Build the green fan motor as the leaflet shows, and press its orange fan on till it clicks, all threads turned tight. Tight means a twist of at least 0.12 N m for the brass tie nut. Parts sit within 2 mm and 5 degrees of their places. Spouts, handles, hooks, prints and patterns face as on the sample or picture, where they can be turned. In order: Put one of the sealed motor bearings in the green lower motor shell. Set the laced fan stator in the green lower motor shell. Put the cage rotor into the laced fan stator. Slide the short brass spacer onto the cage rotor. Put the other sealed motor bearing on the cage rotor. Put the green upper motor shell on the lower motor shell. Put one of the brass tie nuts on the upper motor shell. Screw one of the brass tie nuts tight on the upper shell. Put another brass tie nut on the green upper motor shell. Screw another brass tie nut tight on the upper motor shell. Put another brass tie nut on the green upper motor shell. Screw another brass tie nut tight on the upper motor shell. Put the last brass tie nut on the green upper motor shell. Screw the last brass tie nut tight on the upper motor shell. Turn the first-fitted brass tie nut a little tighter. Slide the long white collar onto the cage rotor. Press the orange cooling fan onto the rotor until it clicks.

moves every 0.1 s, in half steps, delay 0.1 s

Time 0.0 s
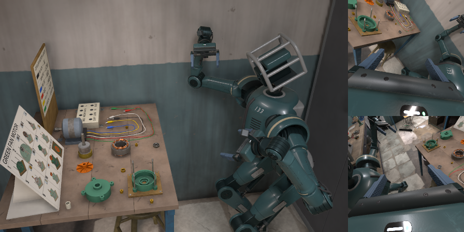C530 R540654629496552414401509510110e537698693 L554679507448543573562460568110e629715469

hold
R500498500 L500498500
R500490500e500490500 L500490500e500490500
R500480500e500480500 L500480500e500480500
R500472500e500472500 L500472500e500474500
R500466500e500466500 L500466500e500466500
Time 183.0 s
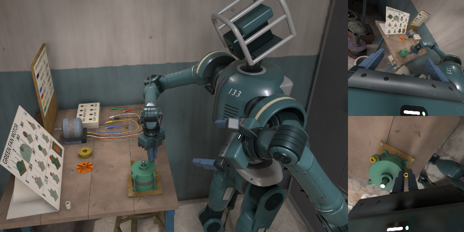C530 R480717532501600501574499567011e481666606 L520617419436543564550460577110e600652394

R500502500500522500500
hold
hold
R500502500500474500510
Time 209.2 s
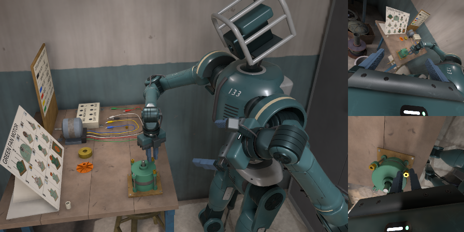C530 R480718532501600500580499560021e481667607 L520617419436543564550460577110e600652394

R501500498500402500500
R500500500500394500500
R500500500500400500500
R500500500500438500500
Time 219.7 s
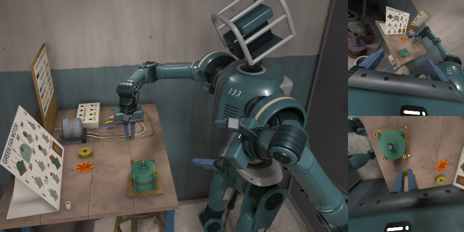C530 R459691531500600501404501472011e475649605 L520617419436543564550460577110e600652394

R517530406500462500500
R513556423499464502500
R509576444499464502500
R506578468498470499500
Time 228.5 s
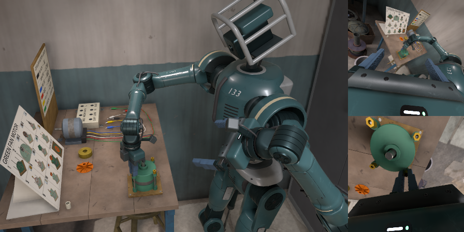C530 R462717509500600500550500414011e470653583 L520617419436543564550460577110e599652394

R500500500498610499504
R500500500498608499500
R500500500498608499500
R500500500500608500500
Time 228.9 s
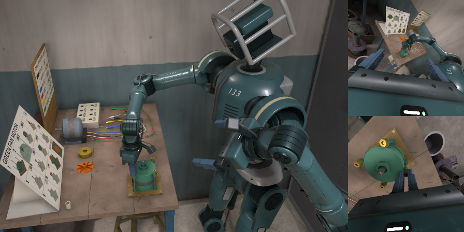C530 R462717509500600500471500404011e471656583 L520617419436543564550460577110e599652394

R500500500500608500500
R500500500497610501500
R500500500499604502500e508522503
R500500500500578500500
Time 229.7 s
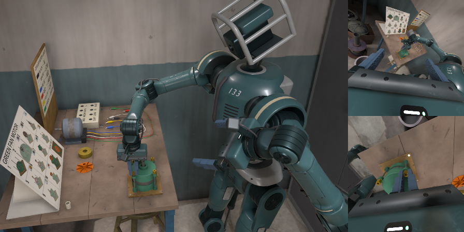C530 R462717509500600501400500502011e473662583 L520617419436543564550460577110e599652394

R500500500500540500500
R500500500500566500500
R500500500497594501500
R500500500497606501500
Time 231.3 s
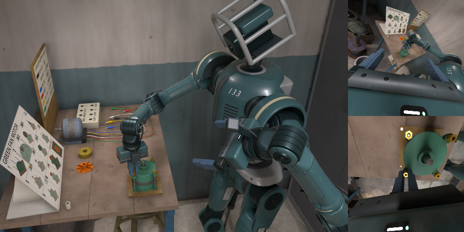C530 R462717509500600500592500540011e480677580 L519617419436543564550460577110e599652394

hold
R501500503500474500510
R501500503502446501507
R500500500502420501500
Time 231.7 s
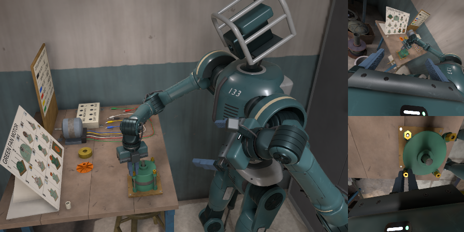C530 R462718509500600500589500545015e480676580 L520617419436543564550460577110e599652394

R498500499500400500500
R500500500500392500500
R500500500500392500500
R501500498500390500500
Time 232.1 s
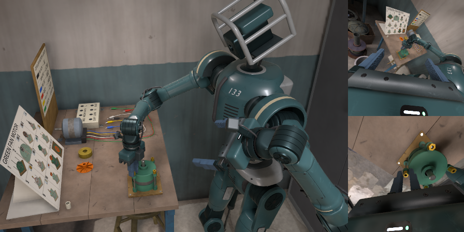C530 R462718509500600500539500592018e477671582 L519617419436543564550460577110e599652394

R500500500502390501500
R500500500502390501500
R500500500500392500500
R500500500500390500500
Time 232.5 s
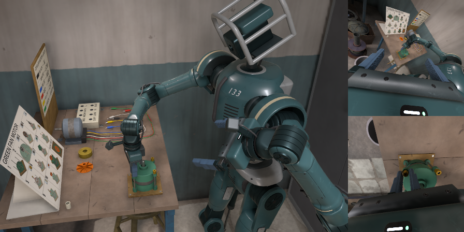C530 R463718509500600500458500591018e475666582 L520617419436543564550460577110e599652394

R500498500500390500500
R500498500500392500500
R500500500500392500500
R500500500502390501500
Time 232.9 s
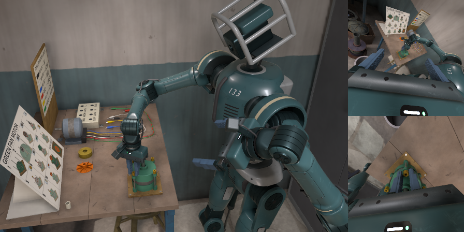C530 R463717509500600500404500529018e473662583 L520617419436543564550460577110e599652394

R498500499502390501500
R500500500500390500500
R500500500501392498500
R500500500502392501500
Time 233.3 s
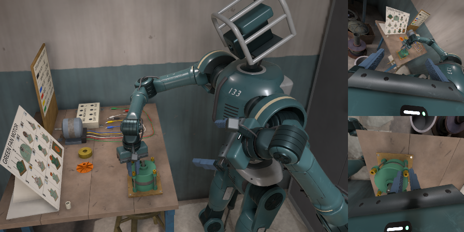C530 R462718509500600500414500448018e472658583 L520617419436543564550460577110e599652394

R500500500500390500500
R500500500500390500500
R500500500502392501500
R500500500502392501500
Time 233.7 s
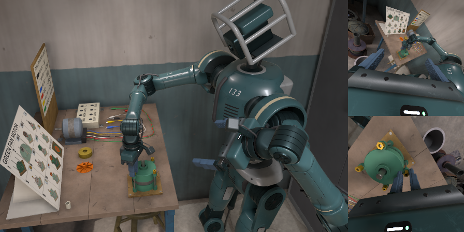C530 R462718509500600500481500402018e471655583 L520617419436543564550460577110e599652394

R501500498500390500500
R500498500501390498500
R500500500503398499500
R500500500500438500500
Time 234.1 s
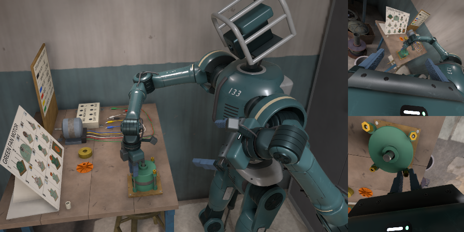C530 R462718509500600500560500420018e470652583 L520617419436543564550460577110e599652394

R500500500500478500500
hold
hold
R500500500500526500489
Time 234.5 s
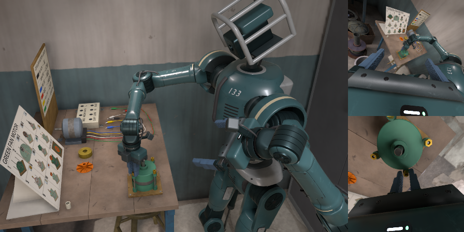C530 R462718509500600500580500440018e470651582 L520617419436543564550460577110e599652394

R500500500500554500500
R500500500500580500500
R500500500497598501500e505522503
R500500500497606501500
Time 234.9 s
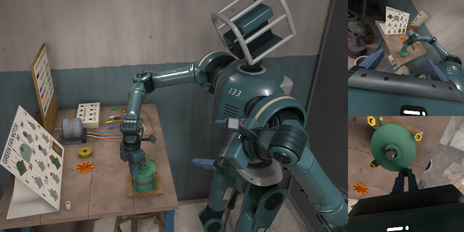C530 R462717509500600501553500415011e470652582 L520617419436543564550460577110e599652394

R500500500498610499500
R500500500500610500504
R500500500500610500500
R500500500498610499500
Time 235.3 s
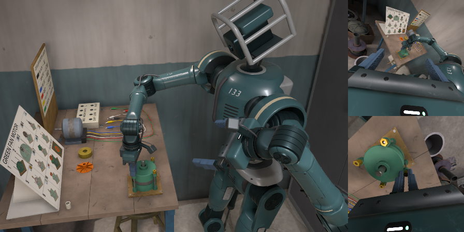C530 R462718509500600501474501404011e471656583 L520617419436543564550460577110e599652394

R500500500498604499500
R500500500498578499500
R500500500499552502500
R500500500499540502500
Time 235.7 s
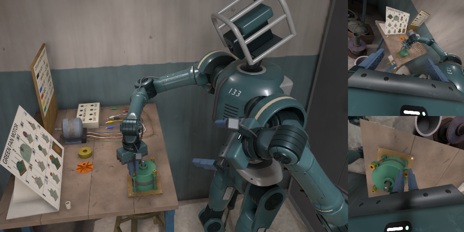C530 R462718509501600500416501446011e472659583 L520617419436543564550460577110e599652394

R500500500500536500500
R500500500500534500500
R500500500500540500500
R500500500500566500500
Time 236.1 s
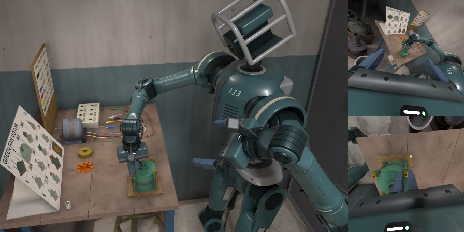C530 R462718509500600501404500473011e473660583 L520617419436543564550460577110e599652394

R500500500497594501500
R500500500497606501500
R500500500500610500500
R500500500500610500500
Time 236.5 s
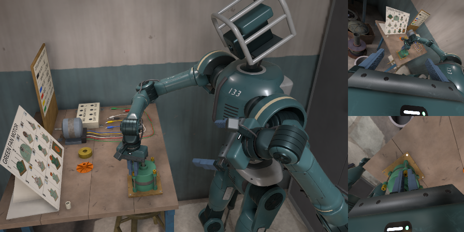C530 R462718509500600500407500536011e474663583 L519617419436543564550460577110e599652394

R502500501500608500500
R502500501498610499500
R502500501498610499500
R502500501500610500500
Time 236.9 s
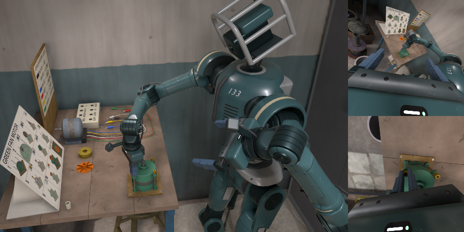C530 R462718509500600500465500594011e475668582 L519617419436543564550460577110e599652394

R501502503500610500500
R501502503498608499500
R501502503498608499500
R501502503501610498500
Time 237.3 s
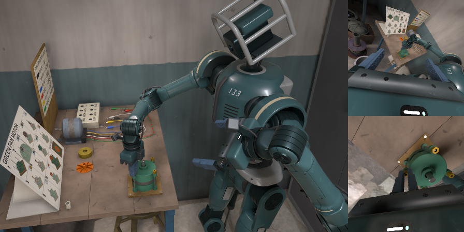C530 R462718509500600500546500589011e478672581 L520617419436543564550460577110e599652394

R501502503501602498500
R501502503500564500500
hold
hold
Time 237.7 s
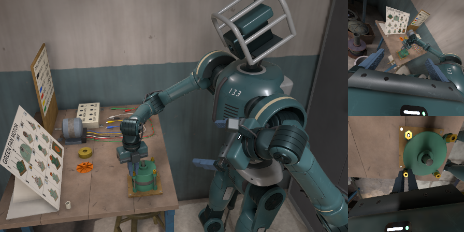C530 R462718509500600500592500539011e480677580 L520617419436543564550460577110e599652394

hold
R500500500500500500500
hold
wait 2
R501500503500474500510
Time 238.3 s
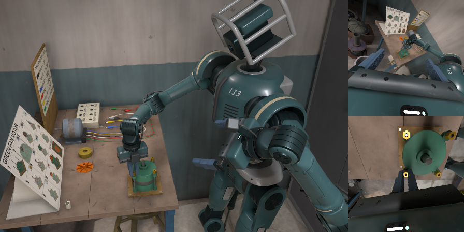C530 R462718509500600500593500538011e480677580 L520617419436543564550460577110e599652394

R501500503500446500507
R500500500500420500500
R500500500500400500500
R500500500500394500500
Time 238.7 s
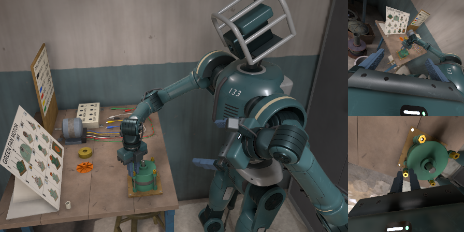C530 R462718509500600500565500576018e479674581 L520617419436543564550460577110e599652394

R500500500502392501500
R500500500502390501500
R500500500500390500500
R498500499500392500500
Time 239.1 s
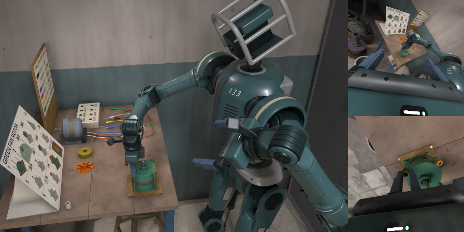C530 R463718509500600500488500599018e476669582 L520617419436543564550460577110e599652394

R500500500500392500500
R500500500500390500500
R501498498500390500500
R500500500502390501500
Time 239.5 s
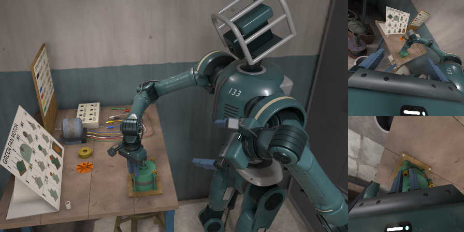C530 R462718509500600500418500558018e474664583 L520617419436543564550460577110e599652394

R500500500500390500500
R500500500500392500500
R500498500500392500500
R500500500502392501500
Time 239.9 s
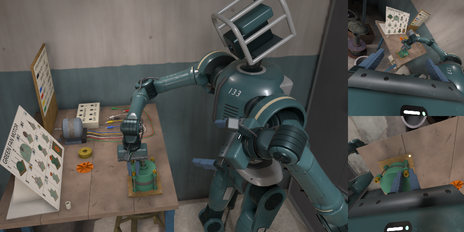C530 R463718509500600500402500478018e473660583 L520617419436543564550460577110e599652394

R500500500502390501500
R500500500500390500500
R500500500501392498500
R500500500501390498500
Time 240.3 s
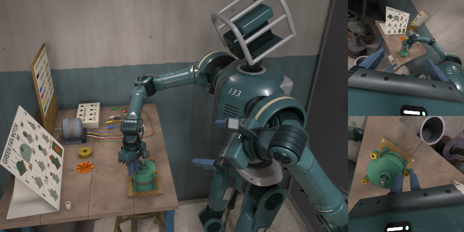C530 R462718509500600500451500413018e471656583 L520617419436543564550460577110e599652394

R498500499500390500500
R500500500500392500500
R500500500502392501500
R500498500502390501500
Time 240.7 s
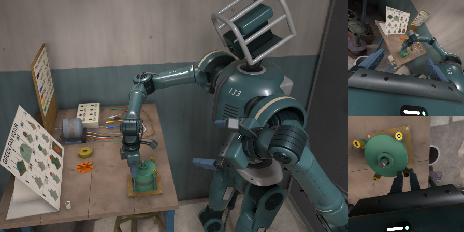C530 R462718509501600500531500405018e471654583 L520617419436543564550460577110e599652394

R500500500500398500500
R500500500500436500500
R500500500500478500500
hold
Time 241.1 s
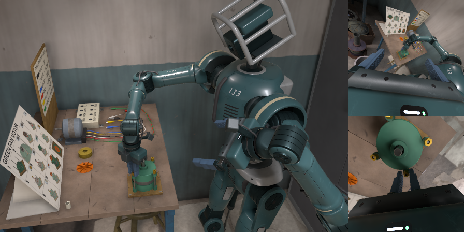C530 R462718509500600500579500439018e470651582 L520617419436543564550460577110e599652394

hold
R500500500500526500489
R500500500500554500500
R500500500500578500500
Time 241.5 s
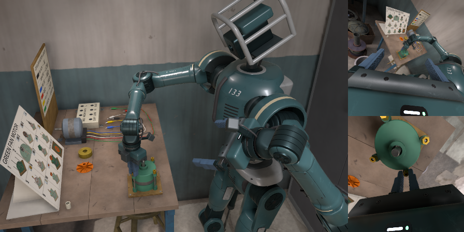C530 R462718509500600500571500429012e470651582 L520617419436543564550460577110e599652394

R500500500500598500500
R500500500500608500500
R500500500498610499500
R500500500498610499504
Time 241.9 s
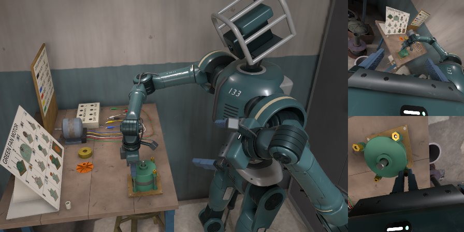C530 R462718509500600501504501400011e471654582 L520617419436543564550460577110e599652394

R500500500500610500500
R500500500500608500500
R500500500499608502500
R500500500499610502500
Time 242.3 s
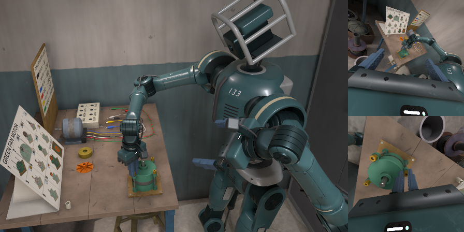C530 R462718509500600501429501430011e471657583 L520617419436543564550460577110e599652394

R500500500498604499500
R500500500498578499500
R500500500500550500500
R500500500500538500500
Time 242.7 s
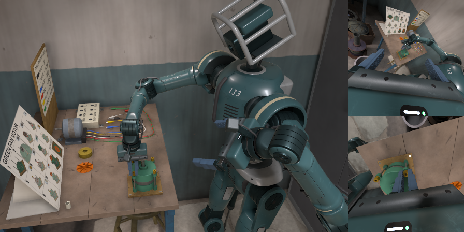C530 R462718509501600500401501490011e472660583 L520617419436543564550460577110e599652394

R500500500500536500500
R500500500500536500500
R500500500500542500500e504514500
R500500500500566500500
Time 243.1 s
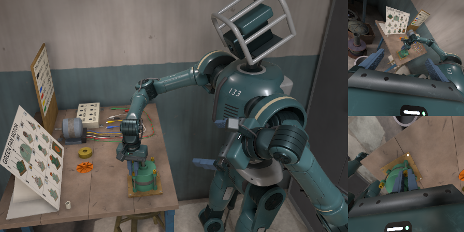C530 R462718509501600500402500519011e473661583 L520617419436543564550460577110e599652394

R500500500500594500500
R500500500499606502500
R500500500499608502500
R500500500500610500500
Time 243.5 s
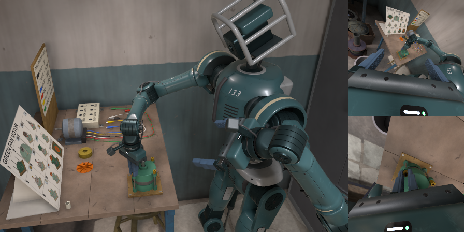C530 R462718509500600500438500578011e474665582 L520617419436543564550460577110e600652394

R499500502498610499500
R499500502498610499500
R499500502500608500500
R501500503500608500500
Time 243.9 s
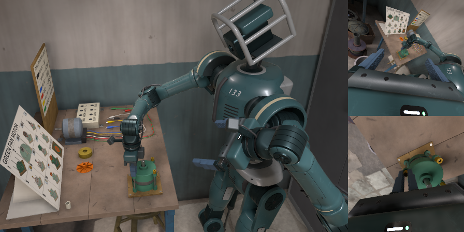C530 R462718509500600500516500599011e476669582 L520617419436543564550460577110e600652394

R501502503500610500500
R501502503500610500500
R501502503500602500500
R501502503500562500500
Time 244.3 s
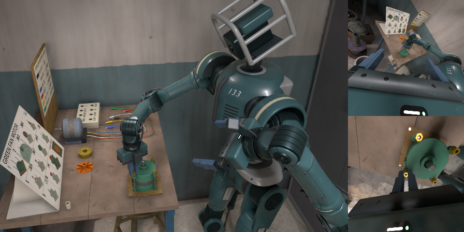C530 R462718509500600500584500555011e479674581 L520617419436543564550460577110e600652394

R501502503500522500500
hold
hold
R500500500500500500500
hold
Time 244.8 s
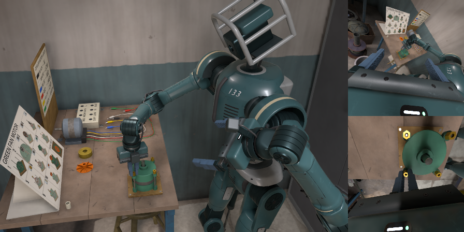C530 R462718509500600500593500538011e480676580 L520617419436543564550460577110e600652394

hold
hold
R501500503500474500510
R501500503500446500507
